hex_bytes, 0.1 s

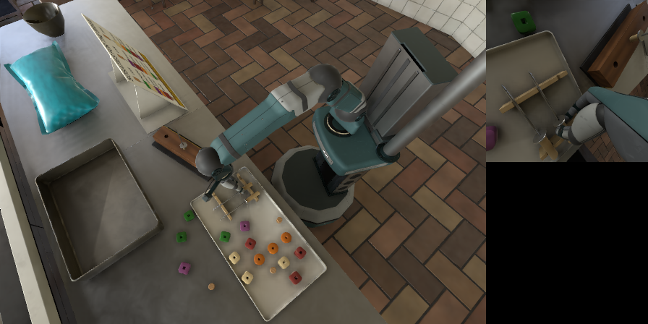R -18 781 279, 65 71 -27, -45 65 62, 0, tips 15 36 124, 16 59 125, 7 44 68. Camera 810, -1 90 44, 100 1 0

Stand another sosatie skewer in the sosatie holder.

7DD7C279F7FA8187ECFFF800800800800800800800800800
